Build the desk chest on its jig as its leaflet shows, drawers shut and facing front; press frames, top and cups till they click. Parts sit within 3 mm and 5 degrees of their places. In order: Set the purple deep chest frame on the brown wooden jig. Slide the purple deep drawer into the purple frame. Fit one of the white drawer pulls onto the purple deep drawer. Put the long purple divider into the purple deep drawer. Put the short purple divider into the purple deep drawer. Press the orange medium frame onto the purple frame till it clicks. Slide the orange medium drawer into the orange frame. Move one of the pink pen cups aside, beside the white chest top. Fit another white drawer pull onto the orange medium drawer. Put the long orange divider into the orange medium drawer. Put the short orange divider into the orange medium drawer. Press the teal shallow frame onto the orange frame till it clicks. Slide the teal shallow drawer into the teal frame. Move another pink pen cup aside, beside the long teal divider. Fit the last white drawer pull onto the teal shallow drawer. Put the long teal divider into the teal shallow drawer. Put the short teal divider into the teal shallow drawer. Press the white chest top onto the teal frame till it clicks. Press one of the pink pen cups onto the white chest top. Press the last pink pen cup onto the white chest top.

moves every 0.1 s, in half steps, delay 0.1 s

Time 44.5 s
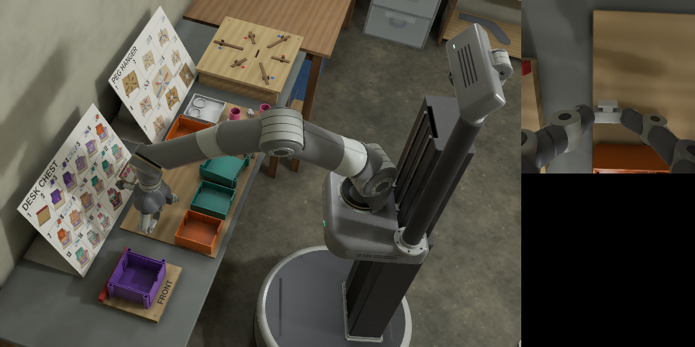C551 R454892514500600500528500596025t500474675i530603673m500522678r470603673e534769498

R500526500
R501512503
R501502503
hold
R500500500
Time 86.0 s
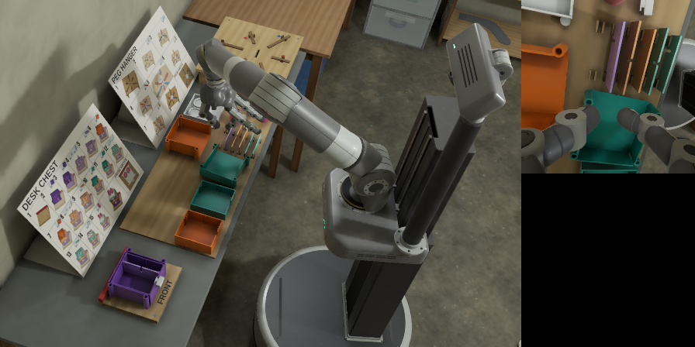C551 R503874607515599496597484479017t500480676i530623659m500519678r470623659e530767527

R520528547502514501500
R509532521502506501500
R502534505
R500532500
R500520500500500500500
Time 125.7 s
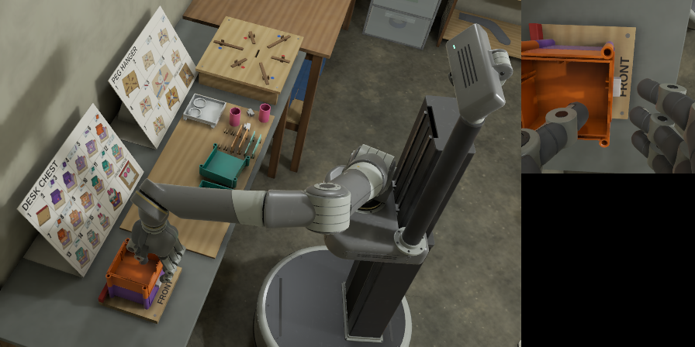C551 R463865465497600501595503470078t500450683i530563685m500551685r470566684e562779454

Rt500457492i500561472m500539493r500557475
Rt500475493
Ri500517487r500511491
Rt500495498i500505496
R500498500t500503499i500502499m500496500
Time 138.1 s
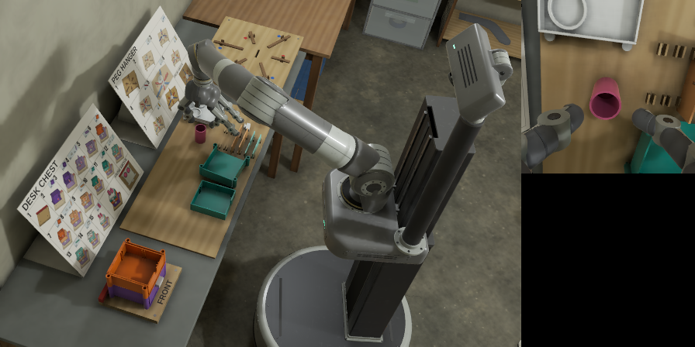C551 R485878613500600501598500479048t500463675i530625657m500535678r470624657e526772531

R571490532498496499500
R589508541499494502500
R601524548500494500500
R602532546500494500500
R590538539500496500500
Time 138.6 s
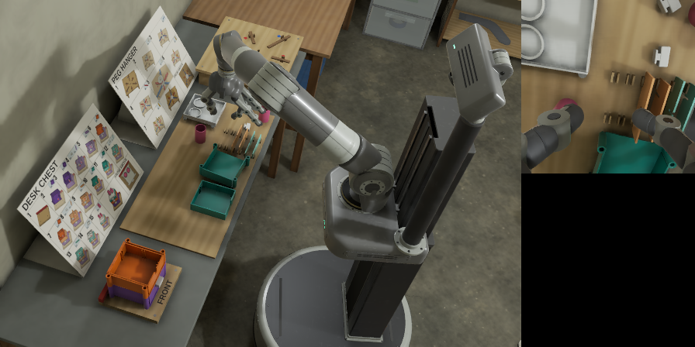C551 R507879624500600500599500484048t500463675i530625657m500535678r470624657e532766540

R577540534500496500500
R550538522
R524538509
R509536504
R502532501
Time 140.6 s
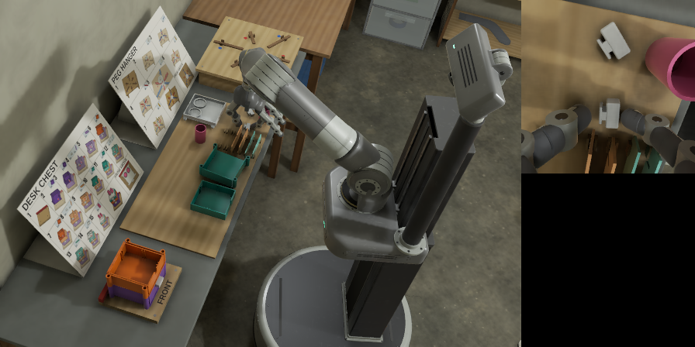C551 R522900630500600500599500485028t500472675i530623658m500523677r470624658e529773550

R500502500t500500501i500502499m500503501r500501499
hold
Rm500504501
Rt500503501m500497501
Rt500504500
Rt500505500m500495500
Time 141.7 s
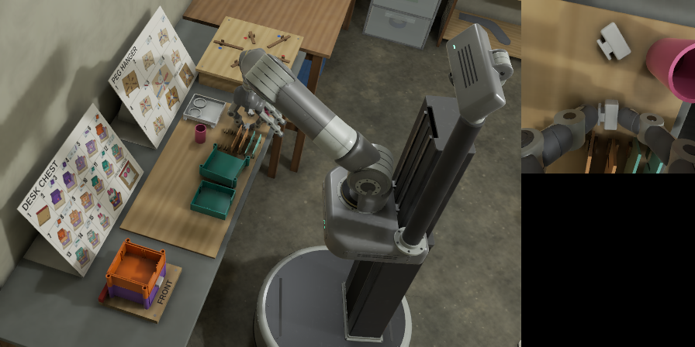C551 R522899630500600500599500485018t500478676i530624658m500519679r470624657e529773550

Rt500510496i500496504m500483493r500493506
Rt500513495i500492506m500479491r500493506
Rt500513495i500492506r500492506
Rt500513495i500492506m500481492r500492506
Ri500492505r500492506
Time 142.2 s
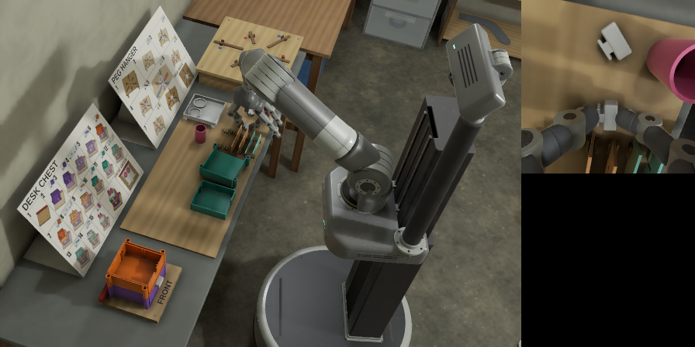C551 R522900630499600500599500485015t500479675i530613666m500517678r470615665e529773550

Ri500492505r500492505
Ri500493504r500492505
R503500499i500492504r500492505
R503490499i500493504r500492505
R499474497i500493503r500493504
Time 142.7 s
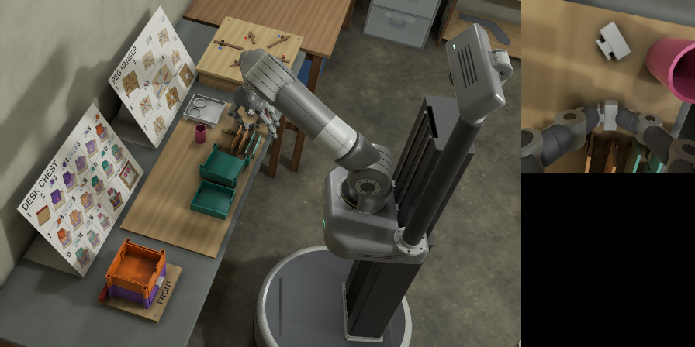C551 R522899630500600500599500485015t500479675i530601673m500517678r470602673e529772550

R497454492i500494503r500496502
R493440480
R486436458
R478438436501502498500r500498500
R471448420
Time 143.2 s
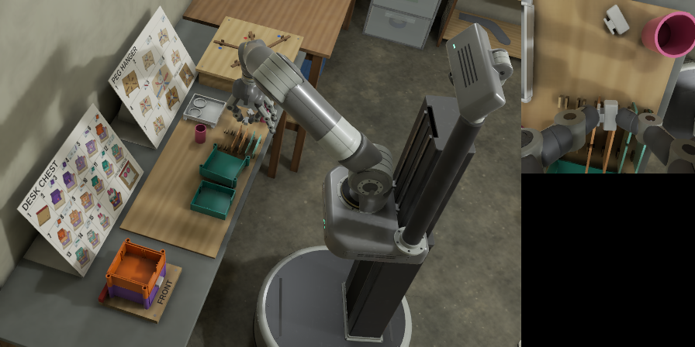C551 R519883621500600501599500484015t500479675i530595676m500517678r470598675e535763538

R468460412498502499500r500497501
R467470408498502499500
R466476405498502499500
R467482403498502499500
R466484405498502499500
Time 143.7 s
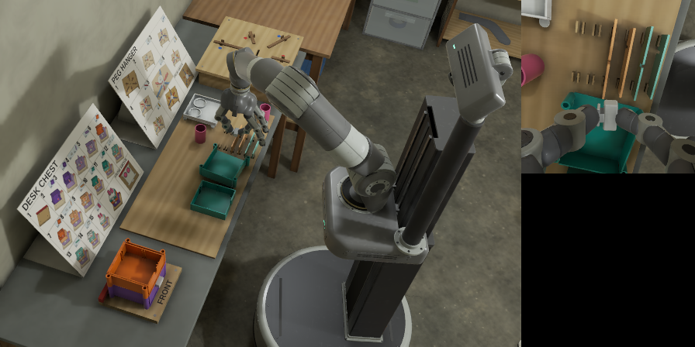C551 R510875596499600500598501482015t500479675i530595676m500517678r470595676e542755516

R466484405
R467484403498502499500
R467486403
R466486405499502497500
R466484405
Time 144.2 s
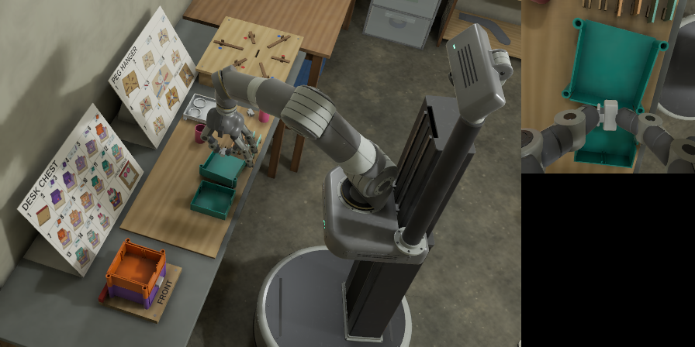C551 R501870569500600500598500480015t500479675i530595676m500517678r470595676e551753498

R467484403500502500500
R466484405
R466484405498502499500
R466484405498502499500
R466486405498502499500
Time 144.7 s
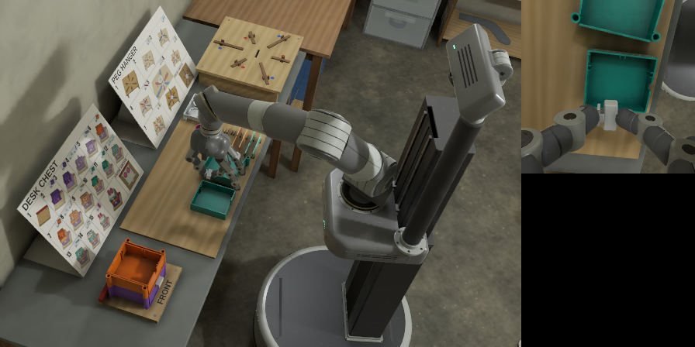C551 R491865542500600501597500478015t500479675i530595676m500517678r470595676e559755483

R467484403
R466484405499502502500
R466484405
R466484405498502499500e514512471
R466484405498502499500
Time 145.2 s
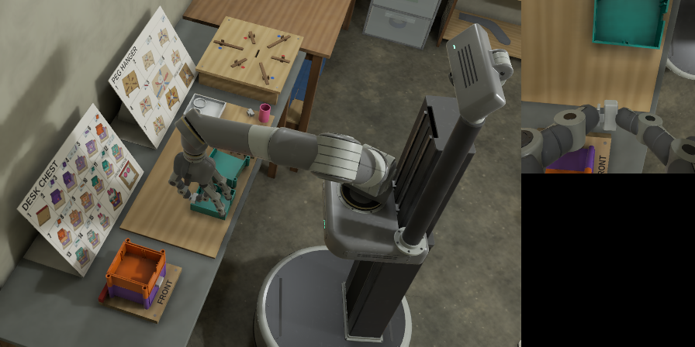C551 R482861515500600501597500476015t500479675i530595676m500517678r470595676e565759472

R465486407
R467484403498502499500
R466484405
R466486405499502502500
R466488405499502502500
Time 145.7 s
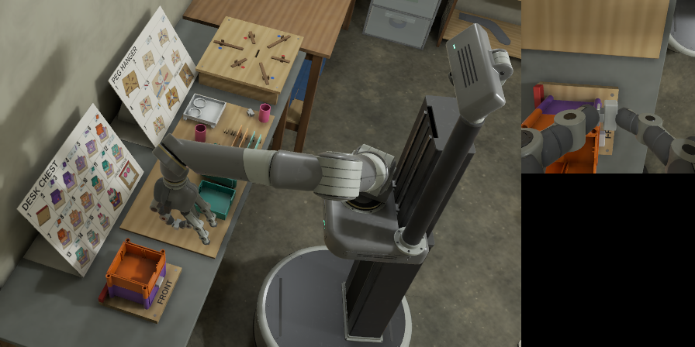C551 R472857488500600500596500473015t500479675i530595676m500517678r470595676e565765463

R468492406
R467498410498502499500
R473508425
R481520445
R490534470
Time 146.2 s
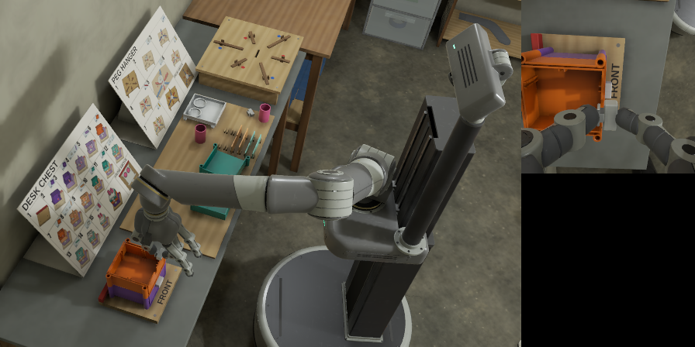C551 R465858465501600501596499472015t500479675i530595676m500517678r470595676e562774458

R495544492499500502500
R498544499
R500534500
R502518501
hold
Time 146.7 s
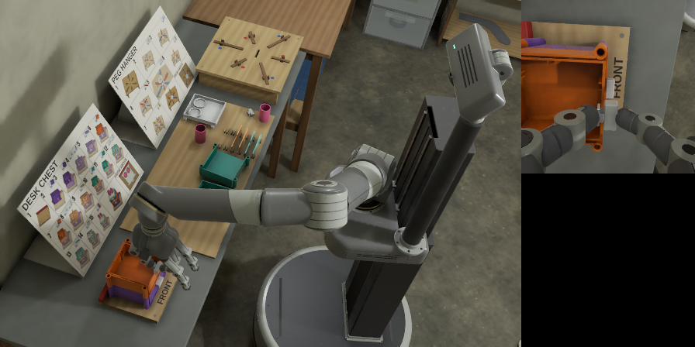C551 R464868464501600500596500472015t500479675i530595676m500517678r470595676e560779455

hold
R499500502
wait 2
R502500501
R502504501
R502506501498500499500
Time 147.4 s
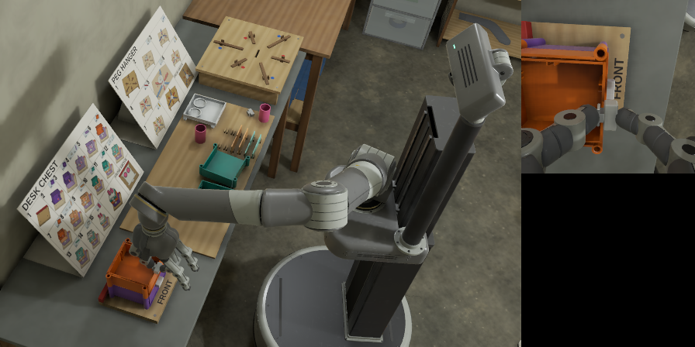C551 R464868464500600500596500472015t500479675i530595676m500517678r470595676e560779455

R501508503499500497500
R501508503
R500510500
R500508500
R497504501
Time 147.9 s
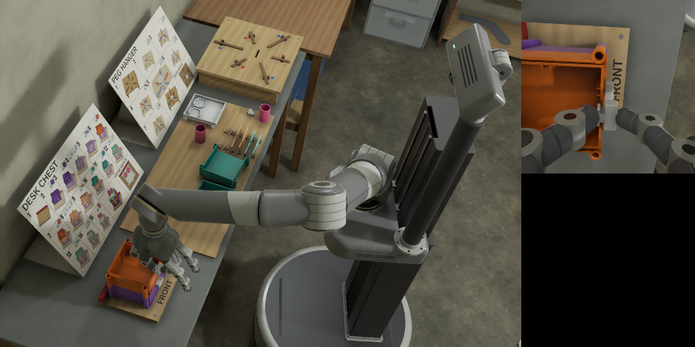C551 R464870464501600500596499472015t500479675i530595676m500517678r470595676e560780455

hold
R497504501
R497502503
R495500502
R495502502
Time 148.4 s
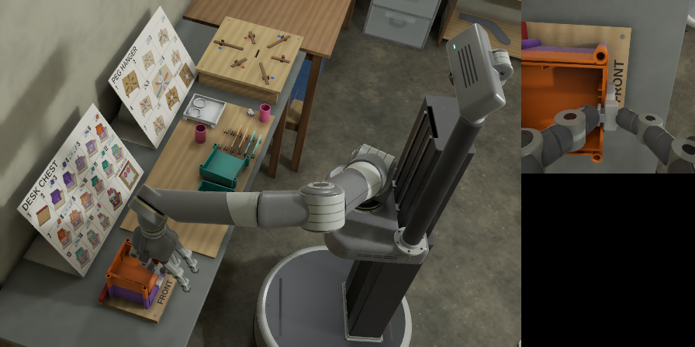C551 R464871464502600500596498472015t500479675i530595676m500517678r470595676e559780455

R499508502
R502510501
R502510501
R500510500
R500510500
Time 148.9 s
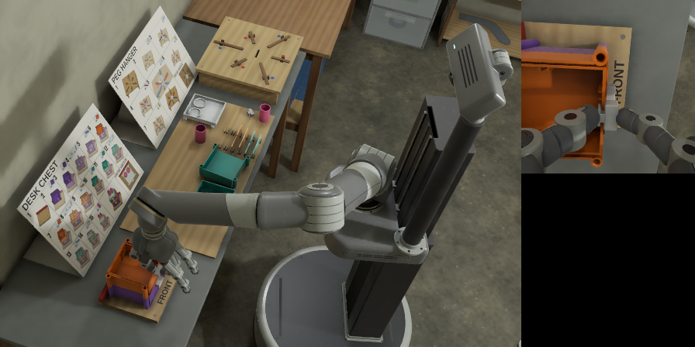C551 R464873465502600500596498472015t500479675i530595676m500518678r470595676e559781455

R500508500
hold
hold
Rt500509497m500484494
Rt500503499m500495498
Rt500499500m500501500
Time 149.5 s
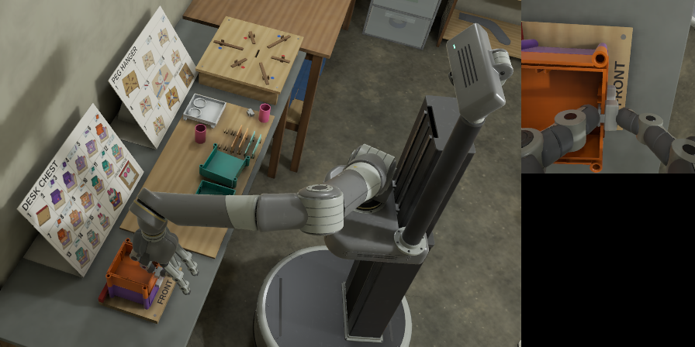C551 R464874464501600500596499472016t500479675i530595676m500518678r470595676e559782455

R500500500t500498500m500502500
Rt500497500m500503500
Rt500496500m500503500
Rt500494500i500514492m500505500r500514492
Rt500496500i500517491r500517491
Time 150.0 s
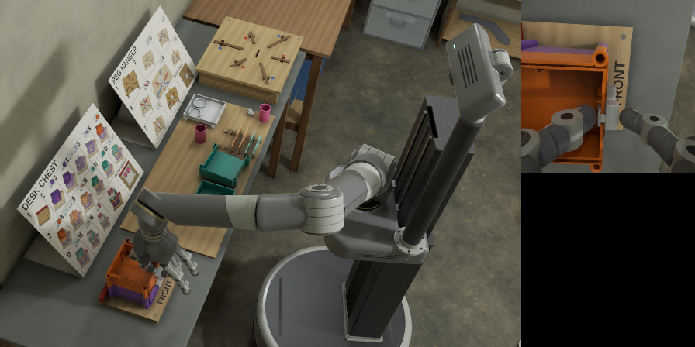C551 R464874464501600500596499472025t500475675i530598675m500523678r470597675e559782454

Ri500517490m500503500r500517490
Ri500516489r500515490
R499498502i500512490r500513490
Rt500499501i500509492r500510492
R500498500i500504496
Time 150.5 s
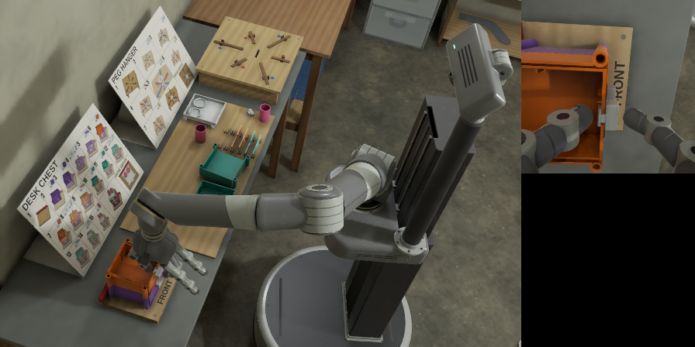C551 R464874465501600500596499472030t500472675i530620661m500526678r470622659e558782455

R500494500i500503497
R502486501i500503497
R501470503
R500456504i500503497
R505450515i500503497
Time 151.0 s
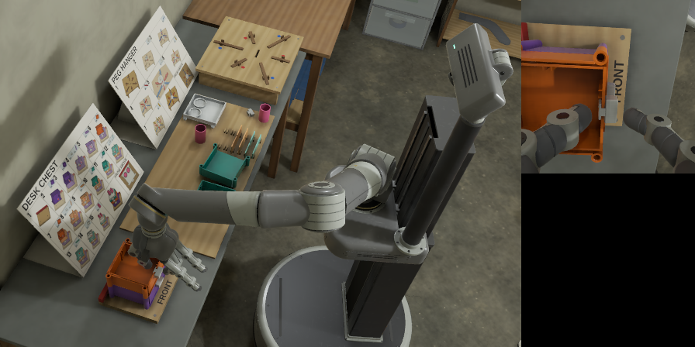C551 R464868465501600500596499472031t500471676i530617664m500526678r470624657e560778456

R512452535
R520464564499500497500i500505496
R528476588i500506495
R532490605500500496500i500505496
R534502610i500505496
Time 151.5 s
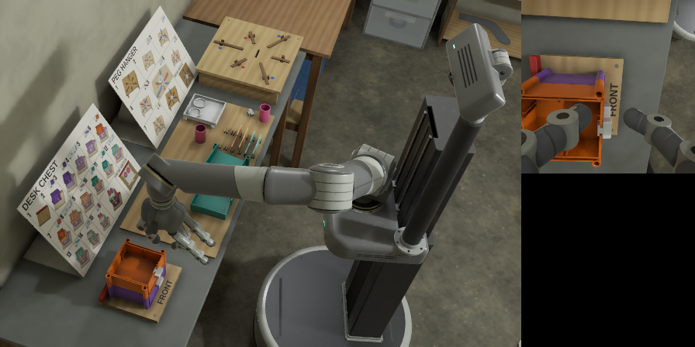C551 R470859484503600499596497472031t500471676i530619662m500526678r470624657e562768463

R534512612500500496500i500505496
R535514613i500505496
R535514614500502496500
R535514613
R535516613501500496500
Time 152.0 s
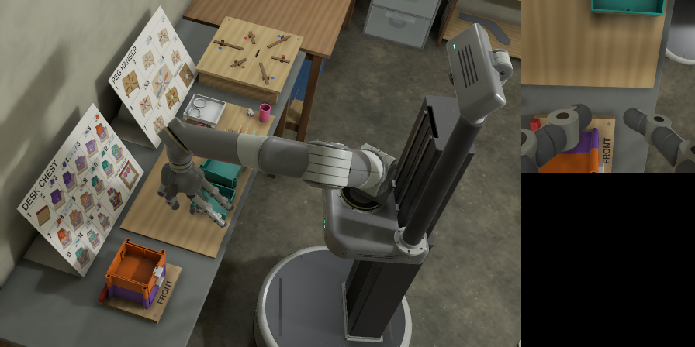C551 R480863516506600497596494472031t500471676i530623659m500526678r470624657e558761473

R535514613501500496500i500502498
R535514613
R535516614499500497500
R535516613500500496500i500503497
R535516613
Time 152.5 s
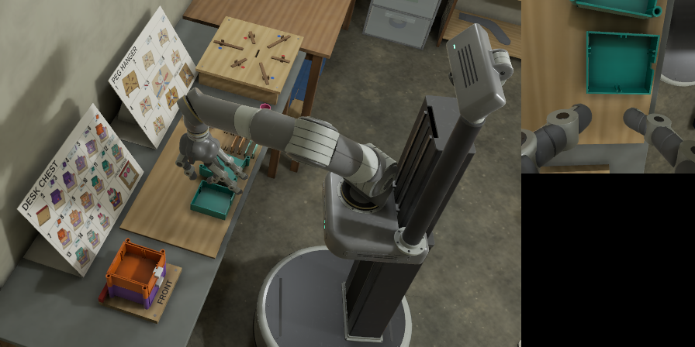C551 R490867548509600496596490472031t500471676i530623659m500526678r470624657e549759487

R536514611501500498500
R535514613499500497500
R535514614
R534516612501500496500
R536514611
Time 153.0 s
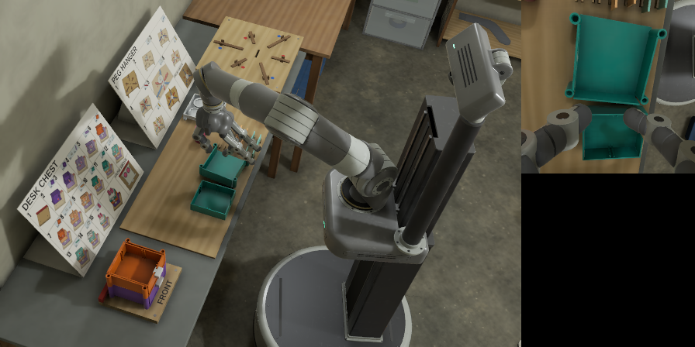C551 R500872579512599496595487472031t500471676i530622659m500526678r470624657e538761506

R535514613501502498500
R535518613501502498500
R533520607501500498500
R530524593501500498500
R524528576501500498500
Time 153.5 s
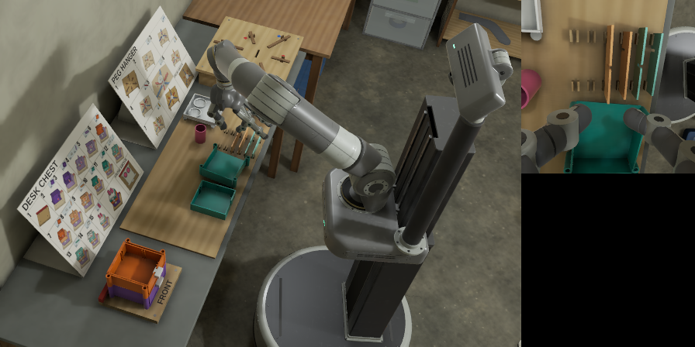C551 R510877609514599495595485472031t500471676i530622659m500526678r470624657e529768528

R514532546
R505534519
R500534504
R500532500
R500520500
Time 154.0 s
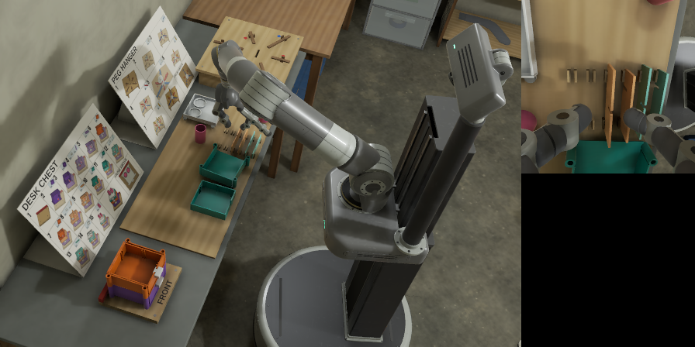C551 R512887616515599495595484472031t500471676i530622659m500526678r470624657e525774534

hold
hold
hold
R501500496t500505500i500502498m500496500
R504502495t500506500m500495500
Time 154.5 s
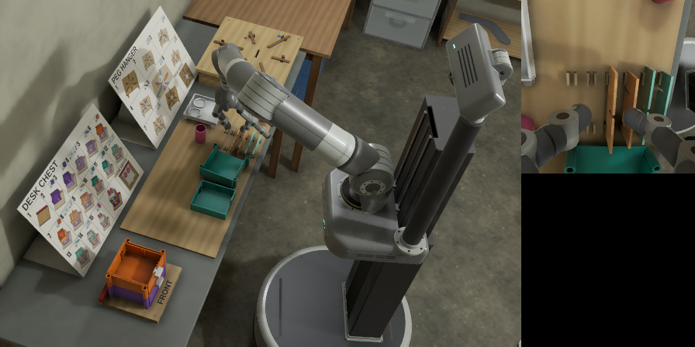C551 R512887616515599495595484472030t500472676i530622659m500525678r470624657e525774534

R505504498t500506500m500495500
R505504498t500506500m500495500
R503504497t500502500m500498500
R501506498t500504498i500502498m500494498r500499501
R500514500t500503500i500503497m500497500r500501499
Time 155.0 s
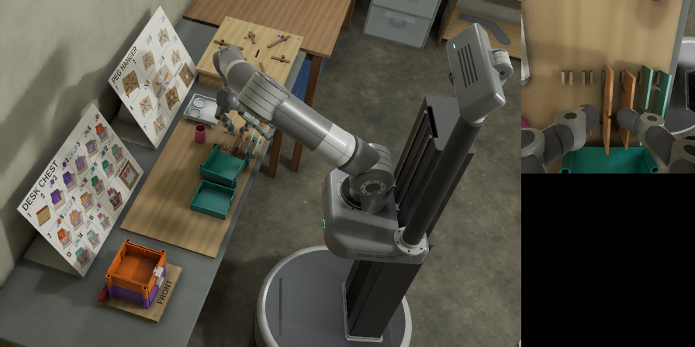C551 R513889615515599495595485472016t500479676i530621660m500518678r470624657e525774534

R502520501t500505498i500503498m500494498r500499501
R504516500t500509497i500499500m500488495r500494505
R505510498t500502499i500503497m500497499r500499500
R497506501t500497501m500505502r500502498
R488506504i500504497
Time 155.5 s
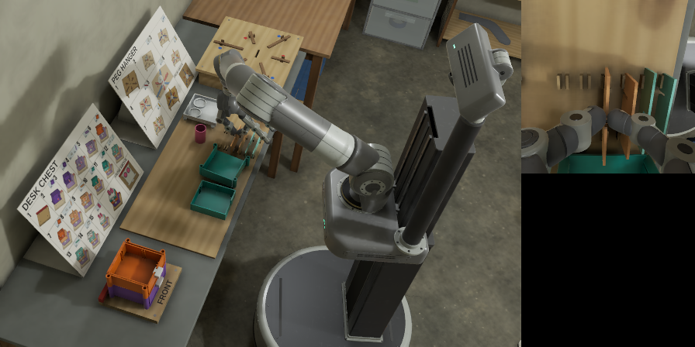C551 R513893615515599495595484472004t500484674i530623658m500512676r470622659e524776534

R488510504t500497502
R495512502
R500508500
hold
R498500499
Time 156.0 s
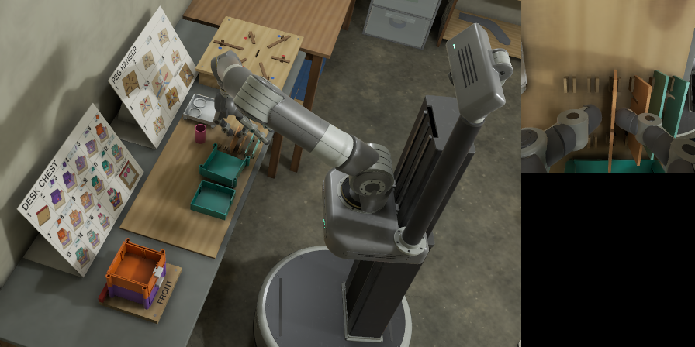C551 R512895615515599495595484472012t500481676i530625657m500517677r470625657e523778535

hold
hold
hold
Rt500505500m500496501
hold
Rt500506500m500501500
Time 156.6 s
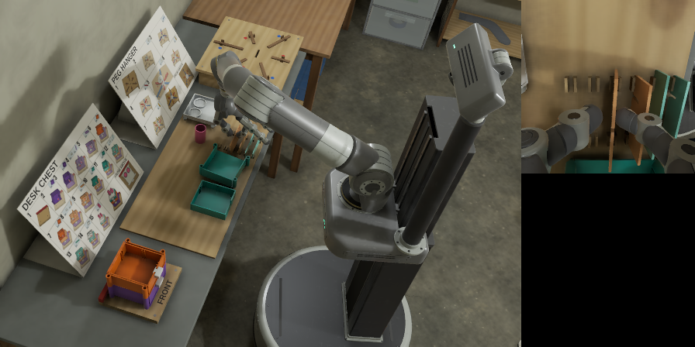C551 R511895615515599495595484472009t500484676i530625657m500516679r470625657e523778535

Rt500506500
Rt500505500
Rt500507497i500498501m500485495r500498502
Rt500517490i500495504m500467484r500494505
Rt500527483i500493506m500453471r500493506
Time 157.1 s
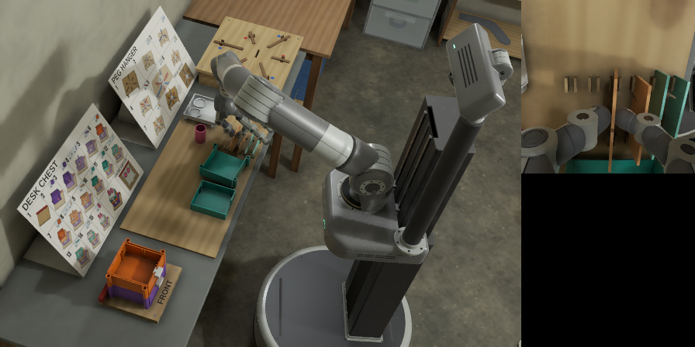C551 R512895615515599495595484472000t500492674i530622659m500513677r470623659e523778535

Rt500528481i500492506m500452467r500492506
Rt500528482i500492506m500452467r500492506
Ri500492506r500492506
Ri500492505r500492505
Ri500492505r500492505
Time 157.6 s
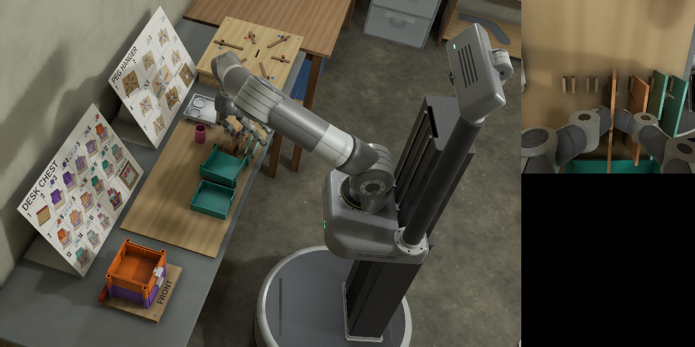C551 R512895615515599495595484472000t500493674i530611668m500512677r470610668e523778535

R497492501i500492505r500492505
R497480501i500492505r500492505
R495464496502498501500i500492505r500492504
R491450486502494501500
R484444464500490500500i500497501r500495502
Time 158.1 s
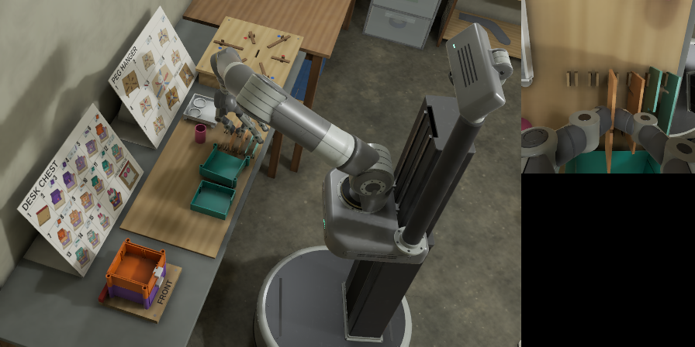C551 R511887614515599496595485474000t500493673i530599675m500512677r470598675e525773532

R475444443500482500500
R467450425500476500500
R463460415500474500500i500498501r500498501
R459470413498472499500
R458478410498470499500
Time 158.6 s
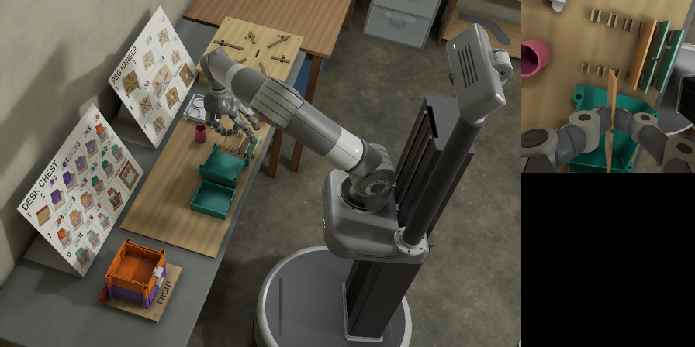C551 R501875593514599500599486496000t500493673i530596676m500512677r470595676e534763516

R458480409500470500500
R459480407500472500500
R460482409498472499500
R458484410498472499500
R458482410499470502500
